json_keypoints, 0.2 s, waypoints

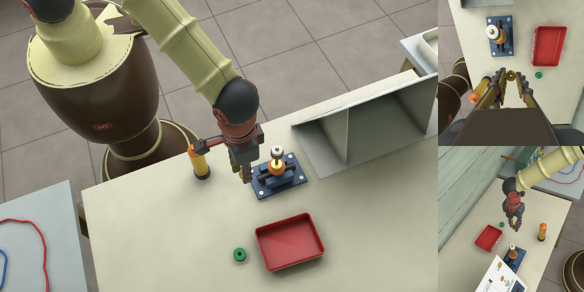R 545 411 187, 0 0 -100, 99 17 0, 23. Camera 932 381 995, -50 -2 -87, 16 98 -11
{"arm": {"points": [544.6, 411.5, 306.7, 523.2, 407.4, 186.7, 565.9, 414.8, 186.6]}}

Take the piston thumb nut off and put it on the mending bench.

{"arm": {"points": [551.9, 397.3, 285.6, 533.9, 396.6, 165.4, 571.6, 397.2, 165.7]}}
